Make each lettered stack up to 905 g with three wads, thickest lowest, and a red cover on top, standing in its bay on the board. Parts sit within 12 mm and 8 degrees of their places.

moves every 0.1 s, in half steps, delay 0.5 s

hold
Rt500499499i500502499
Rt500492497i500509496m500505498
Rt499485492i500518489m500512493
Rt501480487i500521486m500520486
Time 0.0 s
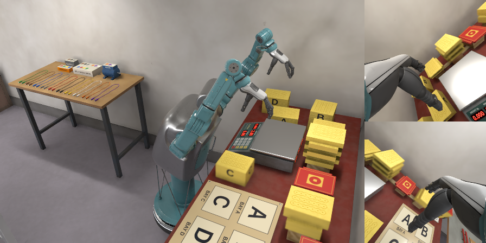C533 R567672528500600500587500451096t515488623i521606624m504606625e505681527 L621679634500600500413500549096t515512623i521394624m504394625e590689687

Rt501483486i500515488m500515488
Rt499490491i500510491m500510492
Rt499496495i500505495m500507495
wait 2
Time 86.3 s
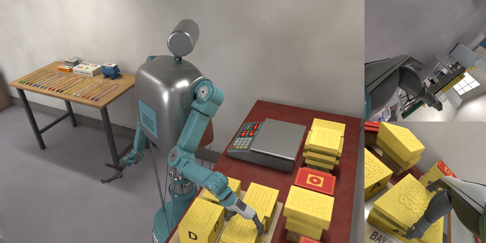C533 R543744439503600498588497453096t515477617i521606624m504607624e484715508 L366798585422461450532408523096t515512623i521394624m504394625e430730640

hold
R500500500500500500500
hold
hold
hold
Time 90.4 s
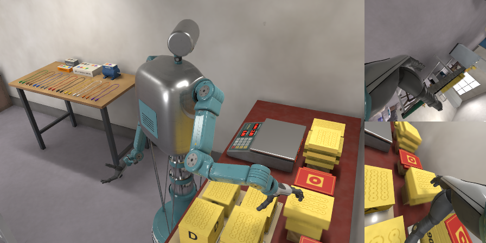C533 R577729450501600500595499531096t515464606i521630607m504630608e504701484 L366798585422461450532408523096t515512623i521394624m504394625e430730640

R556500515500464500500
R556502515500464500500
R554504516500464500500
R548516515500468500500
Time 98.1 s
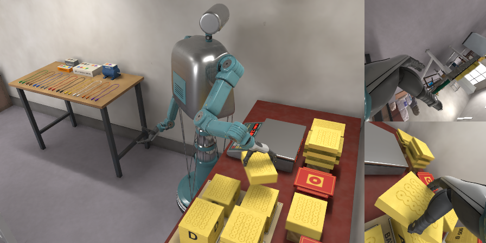C533 R566730510502600500600498502096t515486621i521611621m505610623e512704567 L408798677415461464535408517096t515512623i521394624m504394625e480730721

R418528497500534500500t500507501m499493501e487514544
R425532499500530500500e503526537
R435536499500526500500e519534527
R457540499500518500500e528534517
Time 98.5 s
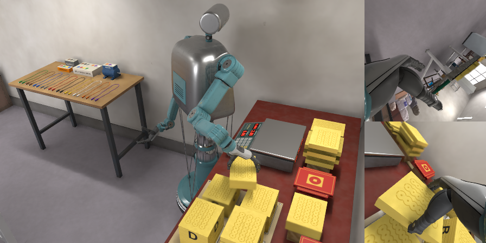C533 R548736510503600500597497478096t515486621i521611621m505610623e505706578 L408798677415461464535408517096t515512623i521394624m504394625e480730721

R476542498500510500500e530528510
R489536500501504502500e526522505
R496526500e520516503
R500512500
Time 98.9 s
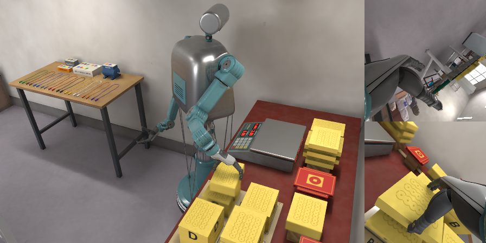C533 R532743509503600499590497457096t516486621i521611621m504610623e505711586 L408798677415461464535408517096t515512623i521394624m504394625e480730722

R500502500498500501500t498507501
R500500500
hold
Rt499505502i500492503m500495501
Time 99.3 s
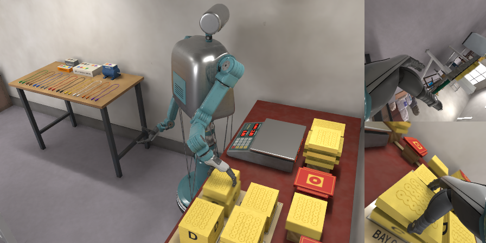C533 R528751509503600499588497452096t517486621i521611621m504610623e511716587 L408798677415461464535408517096t515512623i521394624m504394625e480730722

Rt499502500i500497501m500498500
Rt500500499i500501500m500501500
Rt500500499i500502499m500502499
Rt500499499i500502498m500502498
Rt498498499i500502498m500502498
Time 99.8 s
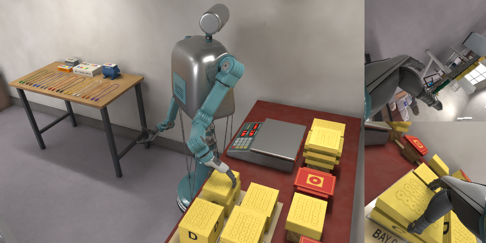C533 R528751509502600498588497452096t516484620i521610621m504610623e511716587 L408798677415461464535408517096t515512623i521394624m504394625e480730722

Rt499496499i500505496m500506496
Rt502487492i500513490m500509493
Rt500483487i500515489m500516488
Rt499487489i500511492m500511491
Rm500508494
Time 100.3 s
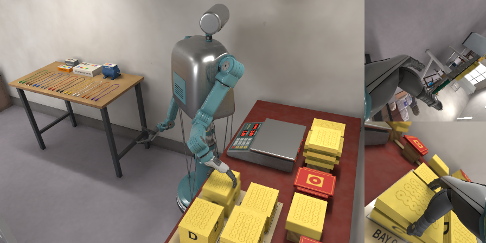C533 R528751509502600499588497452096t516482619i521614619m504614621e511716587 L408798677415461464535408517096t515512623i521394624m504394625e480730722

hold
hold
hold
R500496500
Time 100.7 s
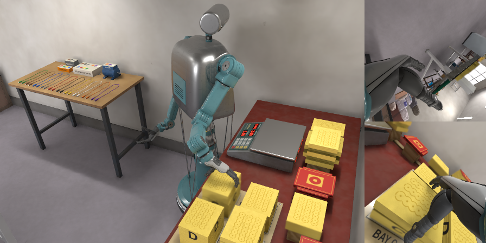C533 R528751509502600499588497452096t516465608i521629608m504628610e511716587 L408798677415461464535408517096t515512623i521394624m504394625e480730722

R504482500
R512466504
R532454511
R555448520
R579458528
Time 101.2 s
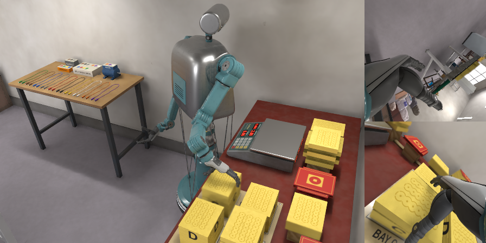C533 R528751509502600499588497452096t515464607i521630607m504631608e511716587 L408798677415461464535408517096t515512623i521394624m504394625e480730722

R596470534e531524509
R604478538e540528509
R606480537e540524504
R604480538e540522500
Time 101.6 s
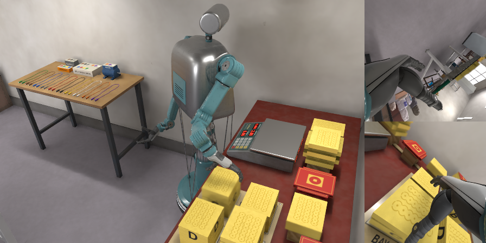C533 R533743511502600498588497452096t515464607i521630607m504631608e510716587 L408798677415461464535408517096t515512623i521394624m504394625e480730722

R603480536
R603480536
R604480538
R604480538e556514483
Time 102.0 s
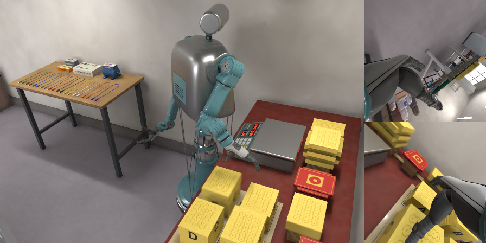C533 R553737518502600498588497452096t515464607i521630607m504631608e516720589 L408798677415461464535408517096t515512623i521394624m504394625e480730721

R604480538e561512481
R605480535e562508478
R603480536
R604480538
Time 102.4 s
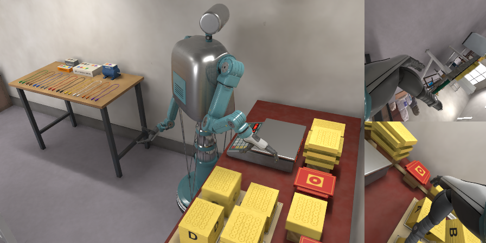C533 R578732527502600498588498452096t515464607i521630607m504631608e527725587 L408798677415461464535408517096t515512623i521394624m504394625e480730721

R604480538
R604480538502500499500
R604482538
R606488537
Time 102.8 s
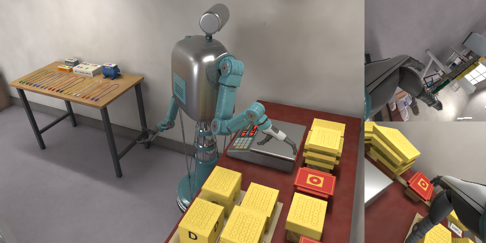C533 R598728534502600499588498452096t515464607i521630607m504631608e537727584 L408798677415461464535408517096t515512623i521394624m504394625e480730721

R606494537
R604498538
R604500538
R596502534
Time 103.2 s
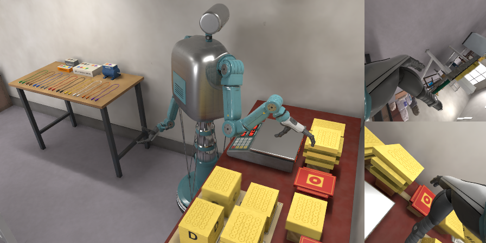C533 R620724542502600499588498452096t515464607i521630607m504631608e552726579 L408798677415461464535408517096t515512623i521394624m504394625e480730721

R587508531
R567522524
R547532516
R527536509
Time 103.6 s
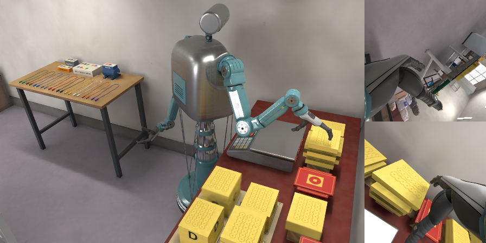C533 R646723551502600499588498452096t515464607i521630607m504631608e571722576 L408798677415461464535408517096t515512623i521394624m504394625e480730721

R513530506
R503518503
hold
hold
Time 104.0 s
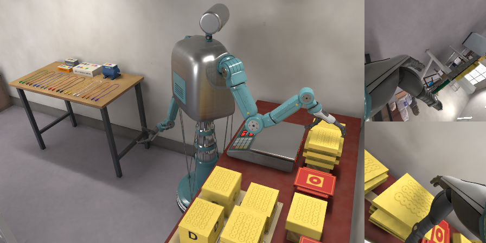C533 R660726556502600499588498452096t515464607i521630607m504631608e580720577 L408798677415461464535408517096t515512623i521394624m504394625e480730721

hold
R499510498501498502500t500505505i500493505m500494505
R499518498t500512510i500488510m500489510
R499516498i500487510m500488510
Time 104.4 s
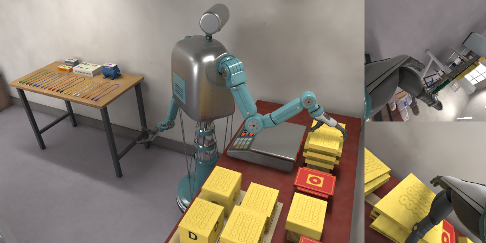C533 R662731557502600499588498452096t515464607i521630607m504631608e580721579 L408798677415461464535408517096t515512623i521394624m504394625e480730721

R499508498t500510507i500488509m500488509
R500504500t500501502i500491506m500487508
R500504500t500496496i500497501m500500499
Rt500500498i500496500m500501497
Rt500504500
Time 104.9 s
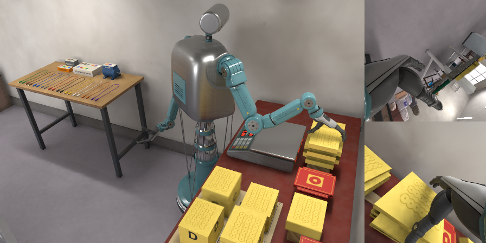C533 R662733556501600500588499453096t515471613i521622614m504623615e579722580 L408798677415461464535408517096t515512623i521394624m504394625e480730721

Rt500508504i500493503m500496501
Rt500506504
Rt500502502m500497502
Rt500502501
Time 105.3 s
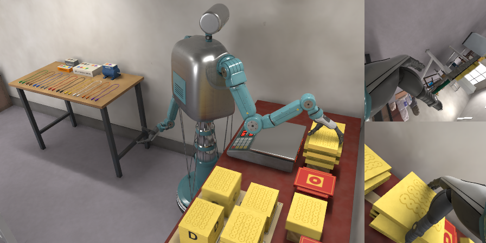C533 R662734556502600499588498453096t515471614i521616619m504615621e578722580 L408798677415461464535408517096t515512623i521394624m504394625e480730721

R500498500t499502501i500493503
R497484499t499505502i499491504m500496502
R492466497t499506502i499490504
R472452489t500506502i499488504m500495502
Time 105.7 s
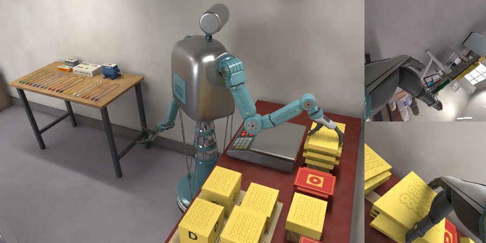C533 R662734556501600500588498453096t515474615i521615619m504615619e578722580 L408798677415461464535408517096t515512623i521394624m504394625e480730721

R445450480
R418468471
R401488465
R394498463
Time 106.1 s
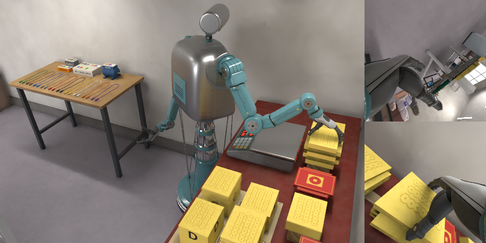C533 R662732556501600500588499453096t515476616i521614620m504614621e579722579 L408798677415461464535408517096t515512623i521394624m504394625e480730721

R393500461t498502501i500490504
R393502461
R393502461
R393502461
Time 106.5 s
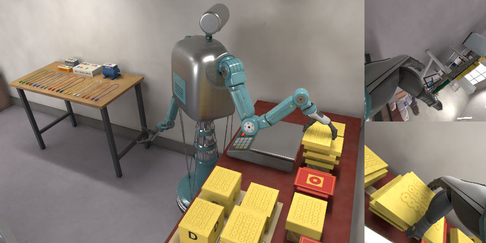C533 R646724551502600500588498453096t516479618i521611621m504611622e571723576 L408798677415461464535408517096t515512623i521394624m504394625e480730721

R393504461
R393508461e421498511
R393512461e409490509
R395514461
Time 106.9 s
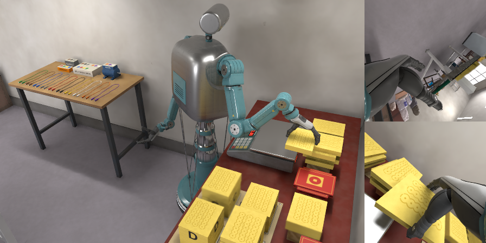C533 R626724543502600500588498453096t515479618i521609622m504610622e559725577 L408798677415461464535408517096t515512623i521394624m504394625e480730721

R396514462
R396516462498500501500
R394516463
R396516462
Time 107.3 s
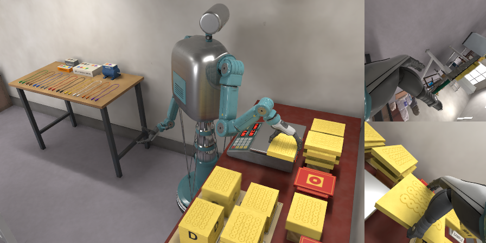C533 R603725535502600500588498453096t514478618i521609622m504610622e543726579 L408798677415461464535408517096t515512623i521394624m504394625e480730721

R396516462e456484514
R395516461e461482510
R396516462e462480506
R394516463t501502500e462478502
